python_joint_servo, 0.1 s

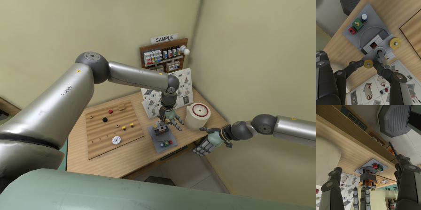R joints 92 69 -125 125 -36 -4 -29, 400 -207 948, 11 46 -88, -97 25 1, 126, tips 0 -76 145, 23 74 147, 0 74 147, -23 74 146. L joints 92 8 -111 90 -69 2 65, 495 -4 958, 0 0 -100, 30 96 0, 20, tips 0 20 145, 23 -98 133, 0 -17 146, -23 -100 131. Torso joints 853. Base. Head 7 51. Camera 131 7 1574, 62 7 -78, 11 -99 0
right.servo_j([1.613, 1.210, -2.179, 2.186, -0.634, -0.076, -0.508])
right.gripper.move(0.126)
right.move_thumb(0.000, -0.076, 0.145)
right.move_index(0.023, 0.074, 0.147)
right.move_middle(0.000, 0.074, 0.147)
right.move_ring(-0.023, 0.074, 0.146)
left.servo_j([1.606, 0.134, -1.939, 1.573, -1.204, 0.030, 1.139])
left.gripper.move(0.020)
left.move_thumb(0.000, 0.020, 0.145)
left.move_index(0.023, -0.098, 0.133)
left.move_middle(0.000, -0.017, 0.146)
left.move_ring(-0.023, -0.100, 0.131)
torso.move(0.853)
base.move(0.000, 0.000, 0.000)
head.move(0.115, 0.890)

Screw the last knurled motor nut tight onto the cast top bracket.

right.move_middle(0.000, 0.074, 0.146)
left.servo_j([1.636, 0.122, -1.979, 1.579, -1.168, 0.057, 0.843])
left.gripper.move(0.003)
left.move_thumb(0.000, 0.008, 0.140)
left.move_index(0.023, -0.093, 0.137)
left.move_middle(0.000, -0.001, 0.138)
left.move_ring(-0.023, -0.095, 0.135)
